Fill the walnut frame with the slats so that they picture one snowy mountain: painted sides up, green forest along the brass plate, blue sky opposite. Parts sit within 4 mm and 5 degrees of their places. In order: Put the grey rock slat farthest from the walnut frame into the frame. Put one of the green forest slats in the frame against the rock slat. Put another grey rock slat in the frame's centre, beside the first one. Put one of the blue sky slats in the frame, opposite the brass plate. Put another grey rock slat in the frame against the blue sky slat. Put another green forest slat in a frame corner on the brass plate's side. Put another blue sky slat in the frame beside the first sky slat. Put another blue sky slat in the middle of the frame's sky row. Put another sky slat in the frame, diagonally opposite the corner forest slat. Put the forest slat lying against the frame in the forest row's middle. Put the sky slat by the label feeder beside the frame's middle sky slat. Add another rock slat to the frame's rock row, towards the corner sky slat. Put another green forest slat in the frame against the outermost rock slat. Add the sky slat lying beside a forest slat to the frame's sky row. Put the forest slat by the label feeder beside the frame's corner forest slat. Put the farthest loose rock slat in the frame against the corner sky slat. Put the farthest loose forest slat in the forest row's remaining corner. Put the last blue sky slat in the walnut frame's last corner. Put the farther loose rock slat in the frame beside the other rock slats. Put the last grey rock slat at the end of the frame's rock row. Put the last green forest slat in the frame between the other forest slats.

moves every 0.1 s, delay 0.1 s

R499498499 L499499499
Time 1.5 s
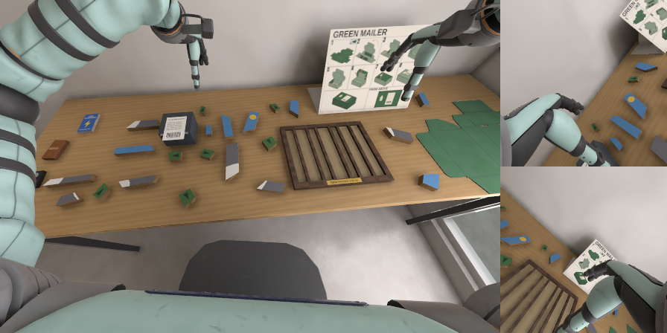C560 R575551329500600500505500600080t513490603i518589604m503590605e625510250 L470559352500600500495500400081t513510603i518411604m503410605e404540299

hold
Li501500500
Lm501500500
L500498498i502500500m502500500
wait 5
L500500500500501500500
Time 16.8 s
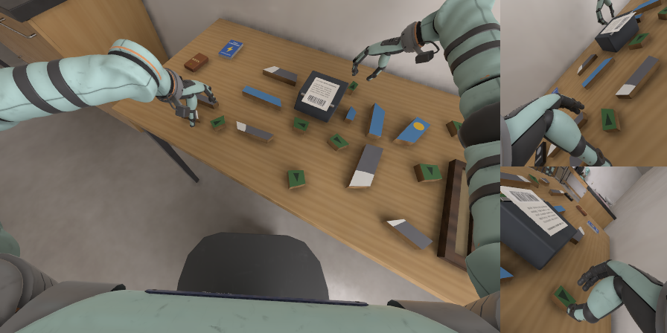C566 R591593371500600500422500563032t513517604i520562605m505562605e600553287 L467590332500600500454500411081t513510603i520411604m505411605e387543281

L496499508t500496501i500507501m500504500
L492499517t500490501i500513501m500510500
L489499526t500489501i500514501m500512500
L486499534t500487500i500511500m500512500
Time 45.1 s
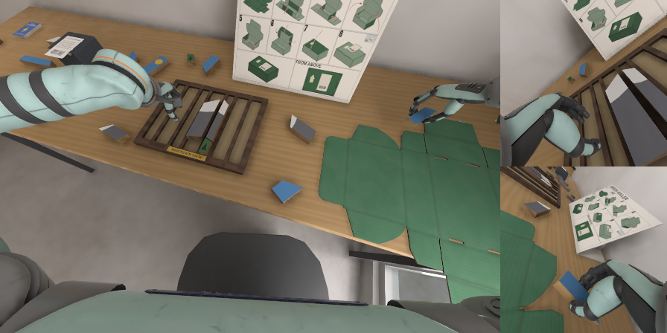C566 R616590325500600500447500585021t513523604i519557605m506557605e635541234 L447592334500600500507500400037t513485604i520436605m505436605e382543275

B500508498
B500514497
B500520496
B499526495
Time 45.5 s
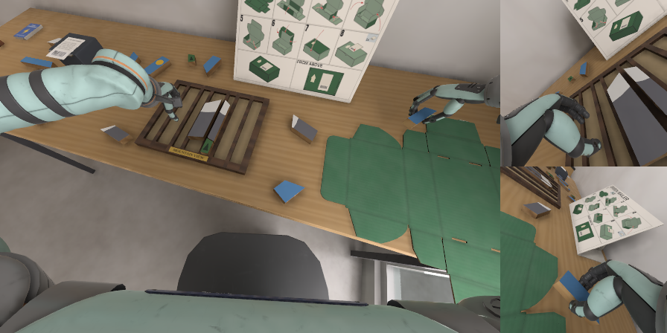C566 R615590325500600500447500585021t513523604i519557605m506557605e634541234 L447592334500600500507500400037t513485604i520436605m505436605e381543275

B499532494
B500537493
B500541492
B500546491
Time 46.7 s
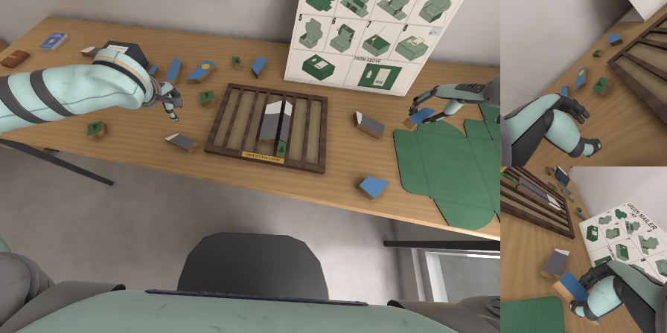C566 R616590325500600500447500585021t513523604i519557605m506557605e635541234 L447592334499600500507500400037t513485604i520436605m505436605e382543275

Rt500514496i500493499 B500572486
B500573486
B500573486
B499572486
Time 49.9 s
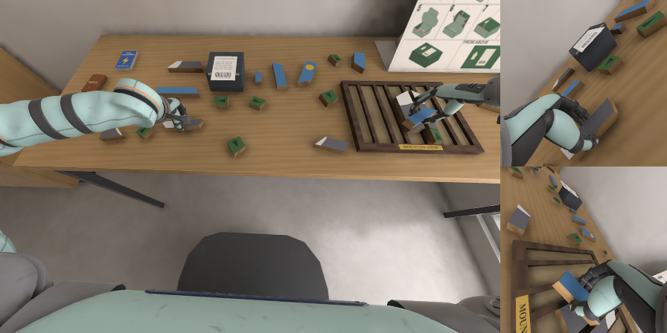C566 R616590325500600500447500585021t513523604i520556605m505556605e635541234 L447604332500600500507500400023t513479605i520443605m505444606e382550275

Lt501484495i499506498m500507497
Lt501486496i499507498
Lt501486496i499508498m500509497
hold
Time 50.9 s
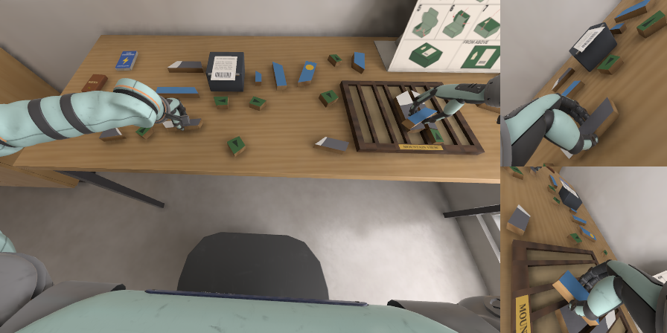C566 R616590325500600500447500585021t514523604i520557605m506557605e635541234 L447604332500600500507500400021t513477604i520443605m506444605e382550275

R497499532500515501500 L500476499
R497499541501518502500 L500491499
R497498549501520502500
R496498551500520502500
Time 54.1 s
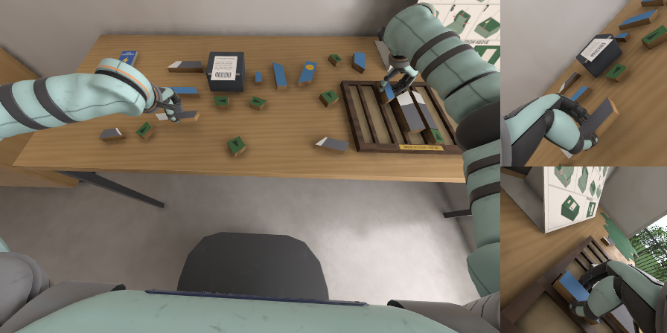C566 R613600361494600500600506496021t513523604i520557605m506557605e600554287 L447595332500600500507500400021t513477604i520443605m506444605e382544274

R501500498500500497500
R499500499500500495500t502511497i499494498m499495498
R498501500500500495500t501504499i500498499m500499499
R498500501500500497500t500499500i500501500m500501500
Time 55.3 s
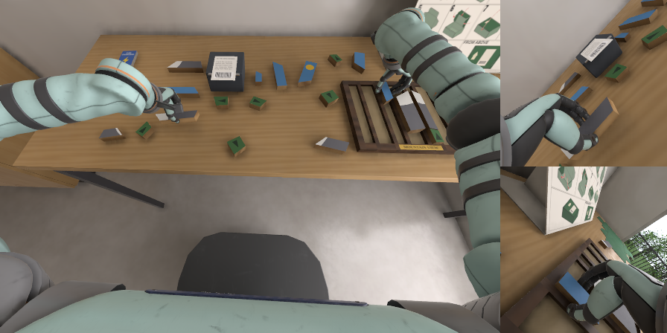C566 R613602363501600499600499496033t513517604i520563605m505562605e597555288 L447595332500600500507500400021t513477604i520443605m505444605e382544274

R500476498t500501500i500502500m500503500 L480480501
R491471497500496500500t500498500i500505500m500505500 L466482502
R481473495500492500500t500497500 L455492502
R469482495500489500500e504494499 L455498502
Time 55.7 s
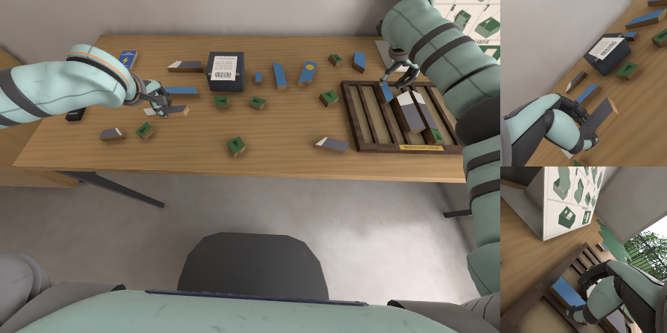C566 R611594362501600499600499499039t513514604i520565605m505566605e599552288 L438590333500600500507500400021t513477604i520443605m505444605e377539267

R460492495499486500500 L462499503
R453498495499485500500 L474499502
R448499495500485501500 L485498501
R447499495500485501500 L494498500
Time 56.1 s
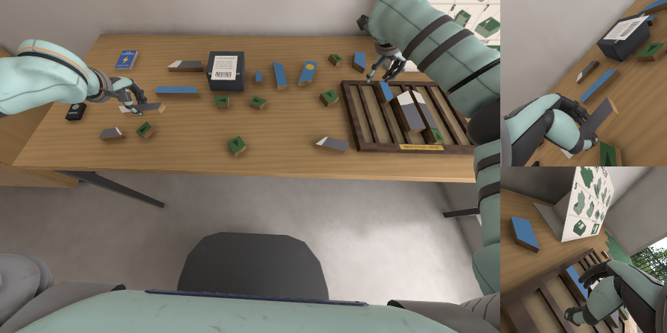C566 R595589361502600499598498519044t513511604i520568605m505568605e601550287 L422589334500600500507500400021t513477604i520443605m505444605e373533256

R447499494499485501500 L499498499
R446499494499485501500
R446498494500485501500
R447499494500485501500
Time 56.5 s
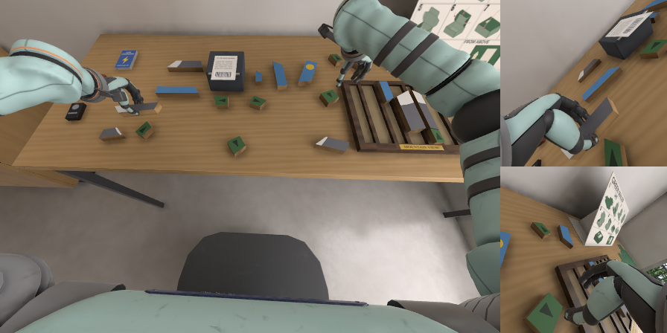C566 R571589359502600500591499541044t513511604i520568605m505568605e595551290 L420589334500600500507500400021t513477604i520443605m505444605e372533255

R447498495500485501500
R448498495500485501500
R448499494500485500500
R447499494500485501500e470508508
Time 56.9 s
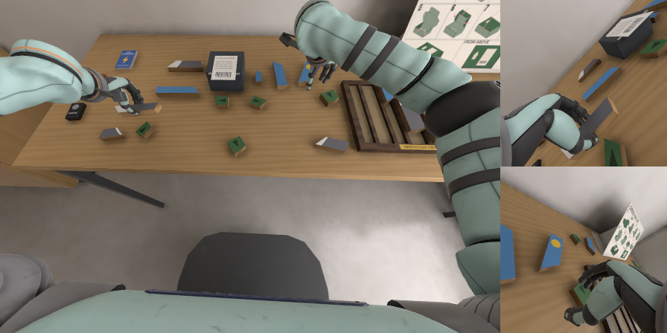C566 R548589357501600500580499561044t513511604i520568605m505568605e586552294 L420589334500600500507500400021t513477604i520443605m505444605e373533255

R448499494500485501500e468509506
R448502494500485501500
R449507494500485501500
R456514494500485501500
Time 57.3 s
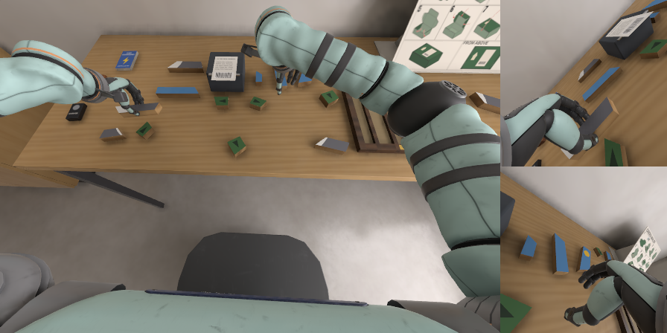C566 R524591355501600500564499577044t513511604i520568605m505568605e572555297 L420590335500600500507500400021t513477604i520443605m505444605e373533256

R465518495501485501500
R477516497501488501500
R489511498500493501500
R497505498500497501500
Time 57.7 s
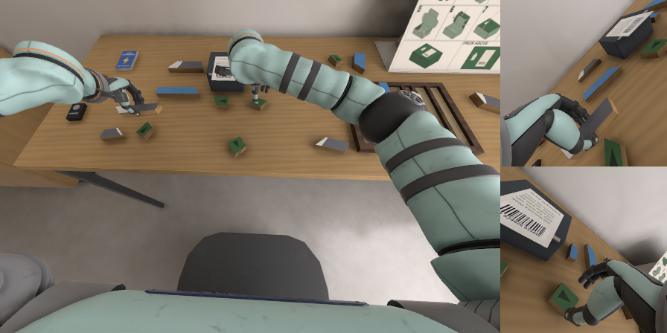C566 R508598354501600500546500589044t513511604i520568605m505568605e563560297 L421590335500600500507500400021t513477604i520443605m505444605e373533256

R500500498
hold
hold
hold
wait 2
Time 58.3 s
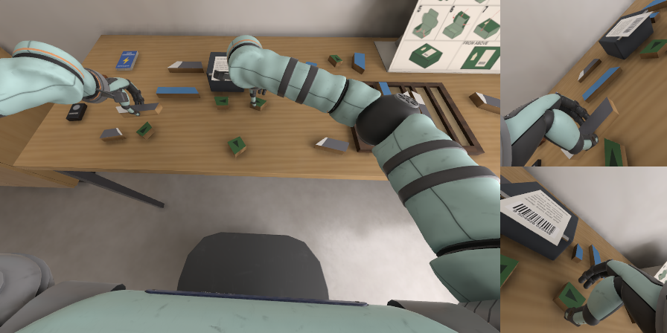C566 R507599354500600500543500590044t513511604i520568605m505568605e563561297 L420590335500600500507500400021t513477604i520443605m505444605e373533256

R502499499 L502498499
hold
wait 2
R501505498
R501512498t500504500i500497500m500497500
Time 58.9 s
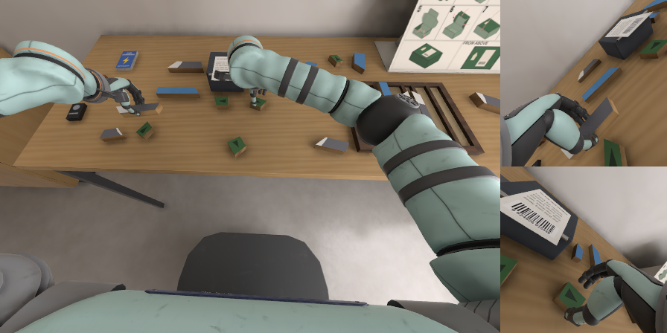C566 R507600354500600500544500590044t513511604i520568605m505568605e563561297 L421590335500600500507500400021t513477604i520443605m505444605e373533256

R502511499500499500500t500509500i500491500m500492500
R501507499t500512500i500488500m500488500
R501503498t500503500i500499500m500499500
Rt501507499i499498500m500498499
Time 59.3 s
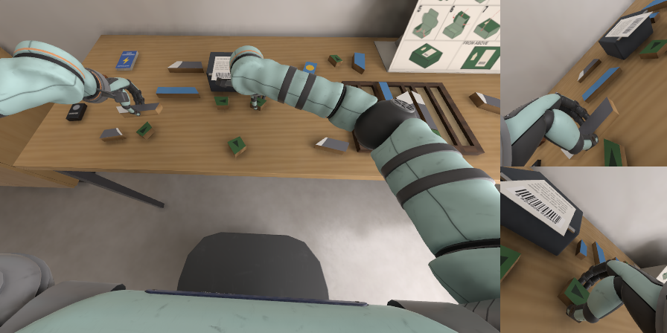C566 R507605354500600500543500590031t513517605i520561605m505561605e563563296 L421590335500600500507500400021t513477604i520443605m505444605e373533256

Rt501514497i499496499m500496498
Rt501516496i499493498m500493497
Rt501516496i499490498m500491498
R501498499
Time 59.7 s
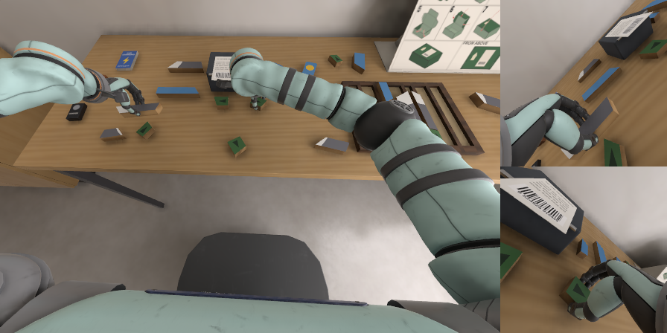C566 R507605354500600500543500590029t513520604i520561605m506562605e564564296 L421590335500600500507500400021t513477604i520443605m505444605e373533256

R501495499 L502498498500501500500
R501481499i499491498 L508498497500505500500
R502466498 L515498497501510499500
R506464495500495500500 L522497496501514499500
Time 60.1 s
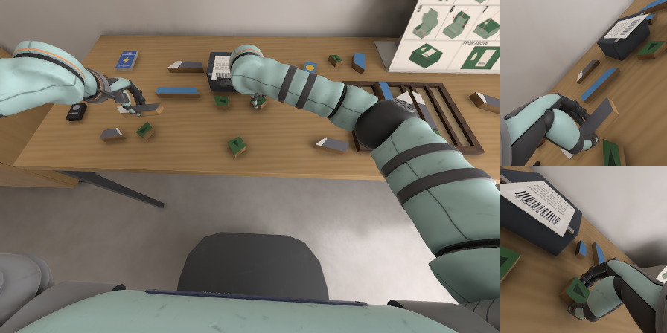C566 R507602354500600500543500590029t513519604i520561605m506561605e564562297 L422590334500600500504500400021t513477604i520443605m505444605e373533256

R512470491500489500500 L528498494501516499500
R519482487500485500500 L534498493501517499500
R524493484500482500500 L536498493500517499500
R527499482500481500500 L536498493500517500500
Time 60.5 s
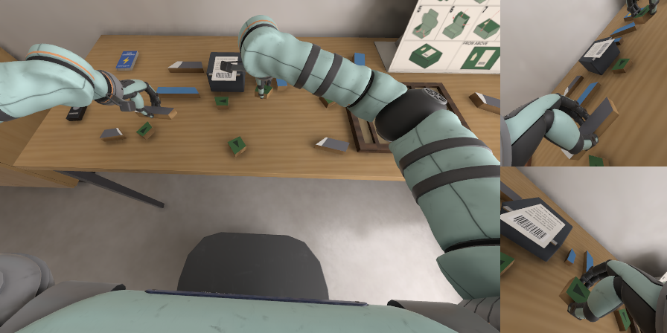C566 R512590351500600501529499596029t513519604i520561605m506561605e573558297 L434590332501600501481501402021t513477604i520443605m505444605e374536259

R529500481500481500500 L535498493501517499500
R529499480499481500500 L535498493501517499500
R529499480499482500500 L535498493501517499500e509510518
R530499480499482500500 L536499493501518499500e512510520
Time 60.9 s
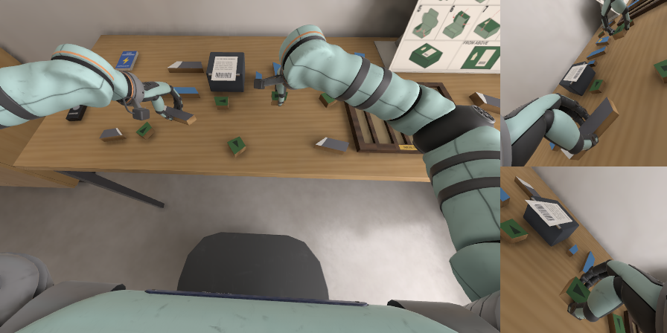C566 R524590343500600501501499600029t513519604i520561605m506561605e591561290 L449590330502600501456502410021t513477604i520443605m505444605e377540266

R530499481499481499500 L536498494501518499500
R530499481500481500500 L535498494501517499500
R529500480499481500500 L535499493502517499500
R525499483499481500500 L536498493502517499500
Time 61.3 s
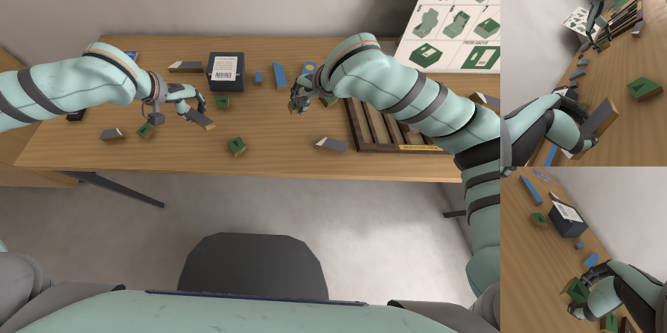C566 R536590335500600501473499596029t513519604i520561605m506561605e608563279 L464590327504600502434504425021t513477604i520443605m505444605e382545274

R519499487499483500500 L534498493501517499500
R512500492500487500500 L528500494501517499500
R506499496500492500500 L522502496502516499500
L514504497501511500500
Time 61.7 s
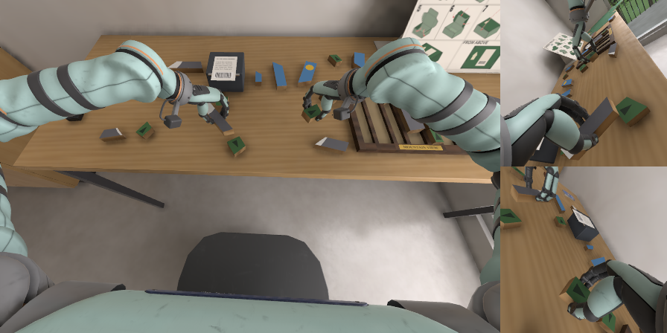C566 R544590329500600501450499587029t513519604i520561605m506561605e617562269 L479590325505600503416506446021t513477604i520443605m505444605e389549282

R500499498 L507505497501507500500
hold
L500500499
hold
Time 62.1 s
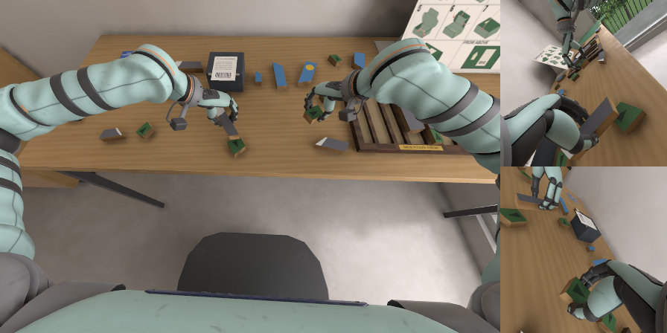C566 R545590329500600501447500585029t513519604i520561605m506561605e618562268 L483592324506600504410507456021t513477604i520443605m505444605e392552285

hold
hold
Lt500486496i500507498
R499498499 L499498499
R498498499
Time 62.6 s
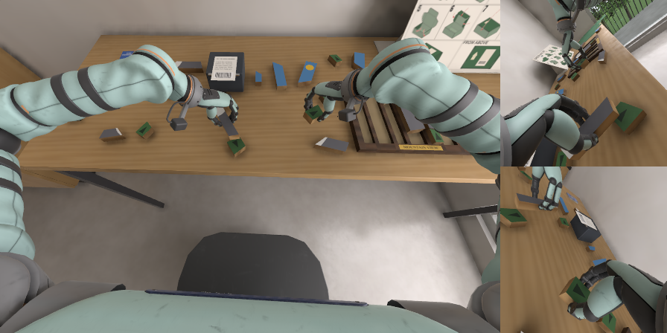C566 R545590329500600501448500585029t513519604i520561605m506561605e618562269 L483592324506600504410507456021t513477604i520443605m505444605e392552285

hold
R500499499
hold
hold
B501498497
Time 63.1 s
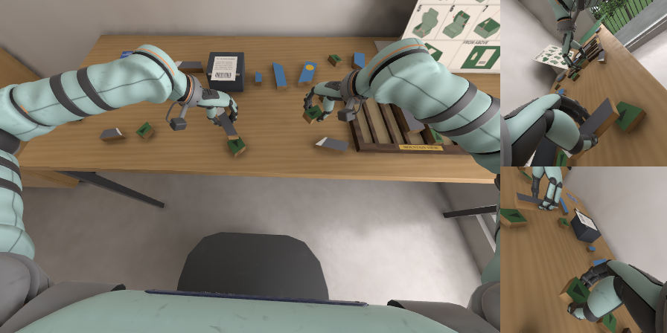C566 R545590329500600501448500585029t513519604i520561605m506561605e618562269 L483592324506600504410507456021t512477604i521444605m505444605e392552284

B506491489
B512481478
B517471467
B521461457
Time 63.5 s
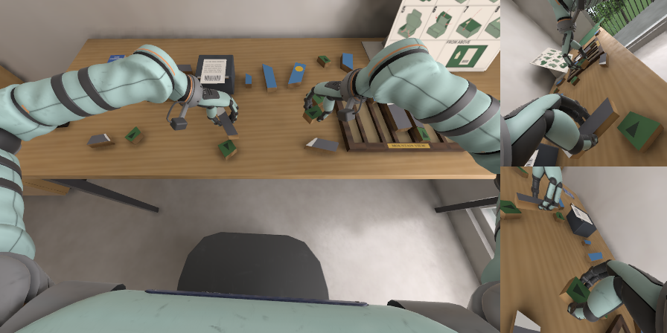C566 R546590329501600501448500585029t513519604i520561605m506561605e617562270 L484592325507600504410508456021t512477604i521444605m505444605e391552283

B526454448
B528449442
L500498498 B529445438
B530444437
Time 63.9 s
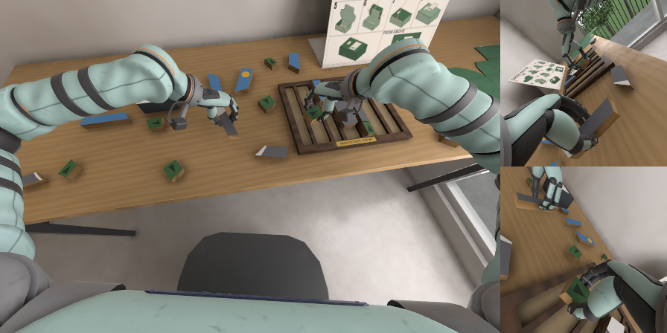C566 R545590329500600500448500585029t513519604i520561605m506561605e613562269 L483592324506600504410507456021t512477604i521444605m505444605e387552280

Lt502486496 B530445438
B529448441
B526453447
B522460455
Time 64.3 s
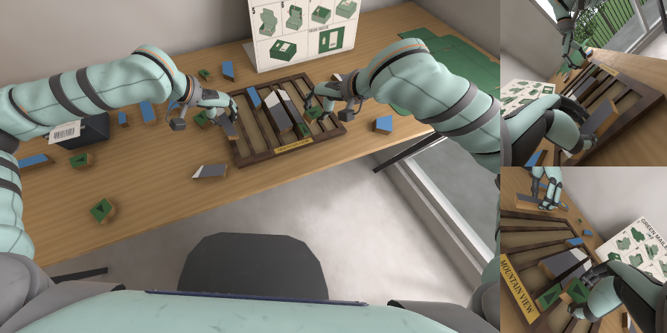C566 R545590328500600500447500585029t513519604i520561605m506561605e613562269 L483592324506600504410507456021t513477604i521444605m505444605e387552280

B518468464
B513477474
B507488486
hold
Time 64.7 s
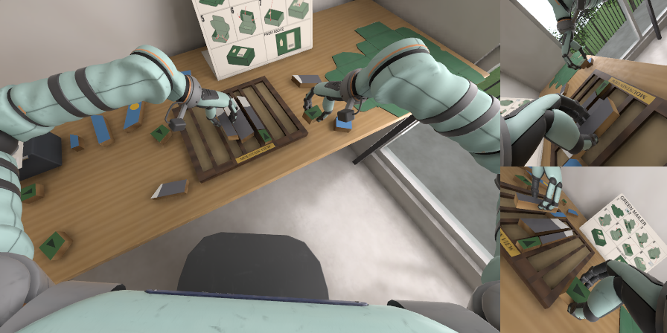C566 R544590328500600501447499585029t513519604i520561605m506561605e615562268 L482592324505600504410507456021t513477604i521444605m505444605e389552282

hold
hold
hold
hold
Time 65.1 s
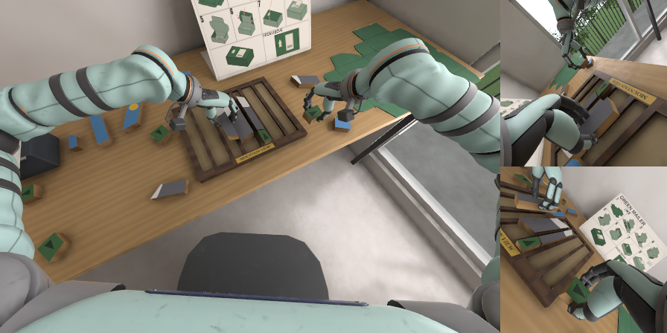C566 R545590329500600501447500585029t513519604i520561605m506561605e618562269 L483592324506600504410507456021t513477604i521444605m505444605e392552285

R501499500
hold
hold
Rt502516496i500492498m499491497
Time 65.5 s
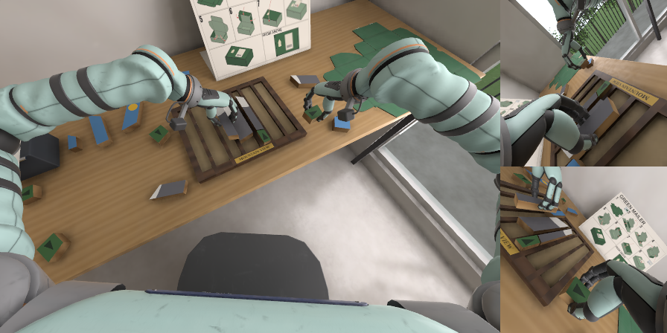C566 R545590329500600501448500585029t513519604i520561605m506561605e618562269 L483592324506600504410507456021t513477604i521444605m505444605e392552284

hold
L499501499
L496504498502500501500
L495508498
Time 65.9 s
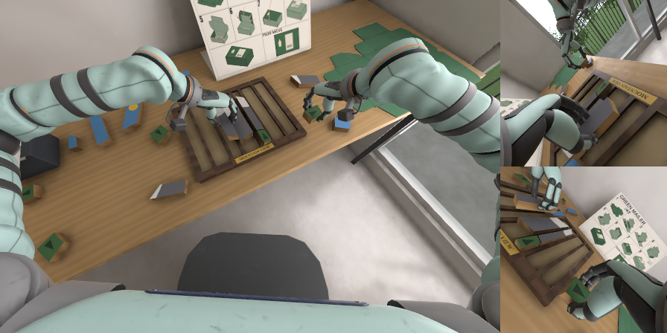C566 R545590329500600501448500585029t513519604i521561605m505561605e617562269 L482593324506600504410507456021t513477604i521444605m505444605e391552284

L496510499501499500500
L498510499
L500508499t503486496
L501507499
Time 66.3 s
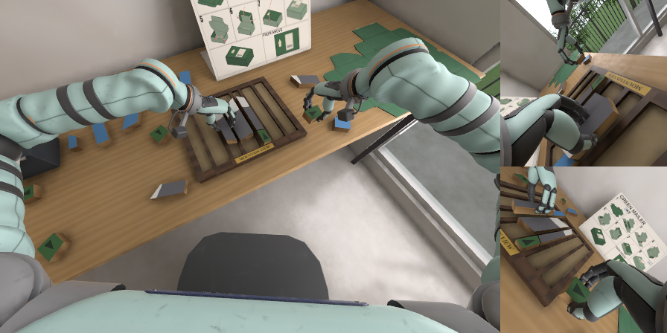C566 R545590329500600501448500585029t513519604i521561605m505561605e618562269 L481598324505600506411507456021t513477604i521444605m505444605e391555283

L500504499
L499501499
L498500498
L498500497500500501500
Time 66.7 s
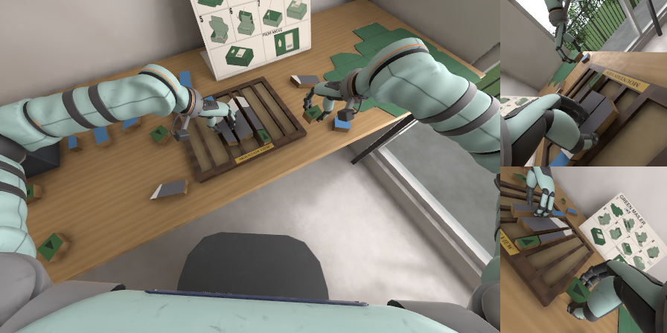C566 R545590329500600501448500585029t513519604i521561605m505561605e618562269 L481600324505600506411507456021t514477604i521444605m505444605e391556282

L499500499498500504500
L500500500497500505500t501493498i499504499m500504498
L500499502498500504500t500501500i500501500m500501500
L499499503i500499500m500499500
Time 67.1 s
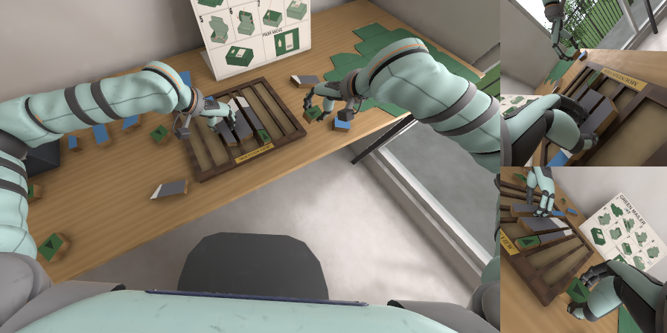C566 R545590329500600501448500585029t513519604i521561605m505561605e618562269 L481600324500600503410502456022t514477604i521443605m505443605e392555284

Lt500501500i500498500m500498500
Lt500502500i500498500m500498500
Li500498500m500497500
Lt500502500
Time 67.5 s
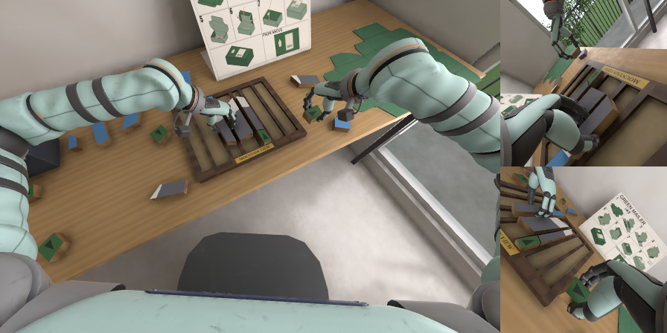C566 R545590329500600501448500585029t513519604i521561605m505561605e618562269 L480600325499600503410501455026t514480604i521441605m505442605e393555285

Lm500497500
hold
L501499499
hold
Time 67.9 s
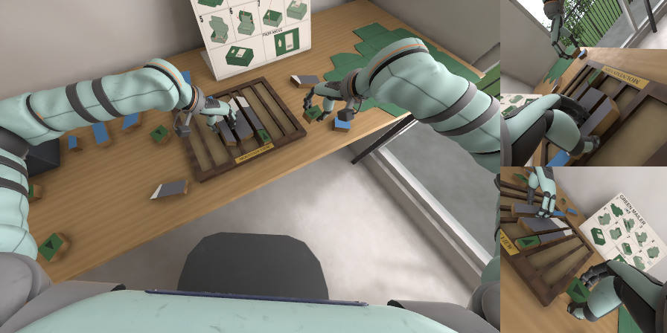C566 R545590329500600501448500585029t513519604i521561605m505561605e618562269 L480600325499600503410501455029t514481604i521440605m505440605e392555285

hold
R499498499500494500500 L501498499m500498501
R497498499500488501500 L501497499
R495498499500484501500 L500495499m500498501
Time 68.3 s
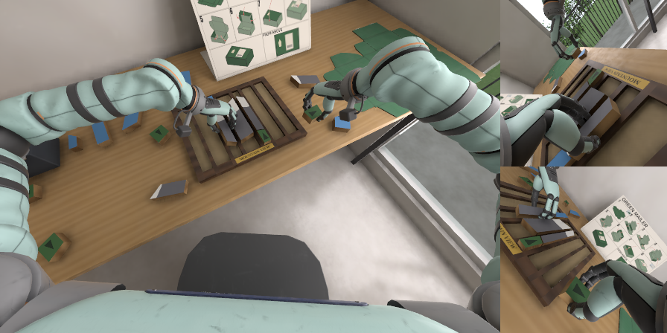C566 R544590329500600500442500582029t513519604i521561605m505561605e618562269 L481600325499600503410501455029t514481604i521440605m505440605e393555285

R494499499500482501500 L500491499m500498501
R494499499500481501500 L500483499m500499500
R493498499500481501500 L498477500t499503500i499497500m500497499
R492498499500481501500 L490479502500502500500t499509500i499491500m500492499
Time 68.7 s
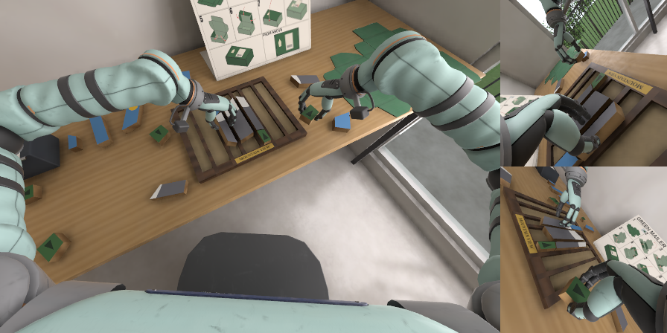C566 R542590329499600500422499563029t513519604i521560605m505561605e616564270 L481595325499600503410501455030t514481604i521440605m505438606e393552285

R493498500500481500500 L481484504500504500500t499512500i499489500m500490499
R492498500500481501500 L470491506499504500500m500492500
R492498499500481501500 L461497508499505500500m500496500
R492498499500481501500 L455499510500505500500i500498500
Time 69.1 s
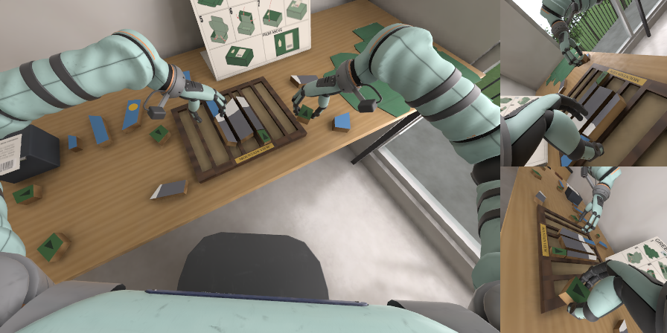C566 R538590329497600499407498537029t513519604i521560605m505561605e613565273 L470590328499600502408500460051t513492604i520429605m505428605e388547281

R493499499500481501500 L452499511500505500500
R493499499500481501500 L451499511499505500500
R493499499501481500500 L451499511499505501500
R493498499501481500500 L452498511500506501500
